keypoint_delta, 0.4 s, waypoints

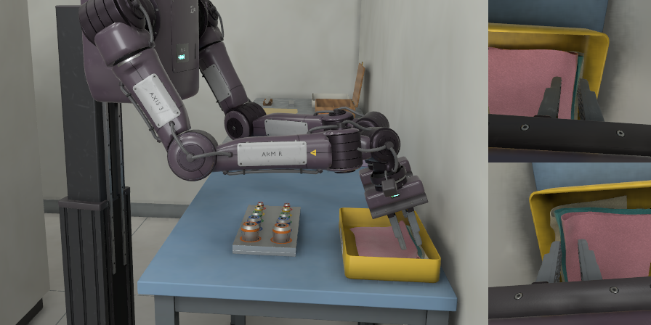R 333 431 1133, 35 94 -4, -93 35 11, 20. L 354 433 1312, 34 94 -4, 93 -34 -11, 20. Base. Camera 493, 0 23 97, 100 0 0

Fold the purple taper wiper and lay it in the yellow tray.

R461462514510497500483505503 L470461512511496498484505501 B500500500
